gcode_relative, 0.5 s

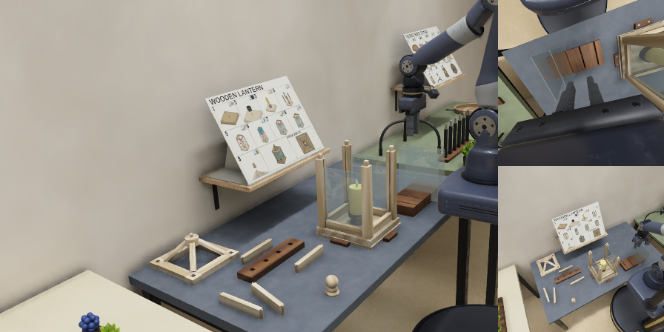R 320 -23 990, 0 1 -100, 1 100 1, 26. Base. Camera -384 1561 1462, 65 -70 -31, -75 -65 -9

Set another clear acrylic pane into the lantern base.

G91 G1 X-6.5 Y-42.5 Z-51.1 A0.0 B-0.1 C0.2 S25.5
